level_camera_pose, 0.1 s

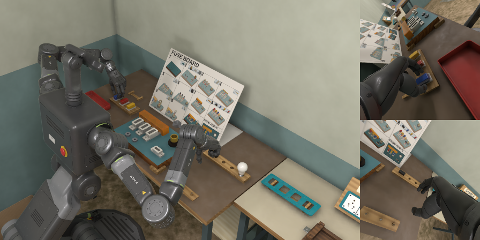R 116 1101 1157, 0 100 0, 74 0 67, 49, tips 15 14 124, 24 79 126, 6 79 126, -10 40 66, -21 39 60. L -339 1225 1789, 0 100 -1, -68 1 73, 34, tips 15 -22 124, 24 -72 126, 7 -71 125, -10 -41 66, -21 -39 59. Base. Camera 1272, 1 62 79, 100 -1 0
R529775539500600500574500567049t500500500i500500500m500500500r500500500l500500500 L415806697500600499432501573034t500500500i500500500m500500500r500500500l500500500 B500500500

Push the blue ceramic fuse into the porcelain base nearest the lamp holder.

Rr500500499 L415808697500600500432500574024t500495500i500506500m500505500
